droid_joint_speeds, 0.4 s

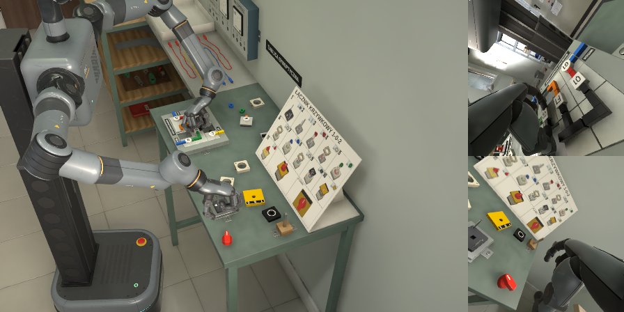R joints 42 101 -76 122 17 -34 66, 541 -402 143, 17 -31 -93, 97 22 10, 39, tips 17 8 116, 27 84 117, 6 44 75, -13 40 67. L joints 74 59 -118 85 -22 56 16, 446 129 23, 14 -39 -91, 87 49 -8, 17, tips 17 -23 108, 26 -68 109, 6 -44 67, -13 -42 60. Torso joints 769. Camera 538 -1415 1292, 2 74 -67, 100 -4 -1

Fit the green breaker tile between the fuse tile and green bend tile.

[0.00, 0.00, 0.00, 0.00, 0.00, 0.00, 0.00, 0.60, 0.000, 0.000, 0.000, 0.000, 0.000, 0.000, 0.000, 0.000, 0.000, 0.000, 0.000, 0.000, 0.00, 0.00, 0.00, 0.00, 0.00, 0.00, 0.00, 0.79, -0.002, 0.010, 0.002, 0.000, -0.016, 0.003, 0.000, 0.000, 0.000, 0.000, 0.000, 0.000, 0.000]
